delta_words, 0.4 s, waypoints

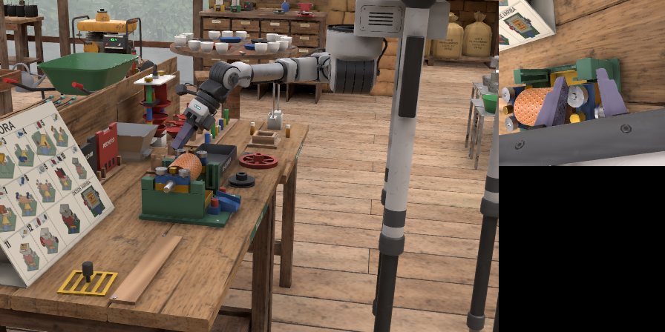R -176 466 1630, -53 77 -34, 5 43 90, 35. Base. Camera 1399, 1 30 95, 100 -2 0

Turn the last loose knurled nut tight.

R right 16 down 6 away 14 tipaway 1 tipright 1 close 2 B500500500
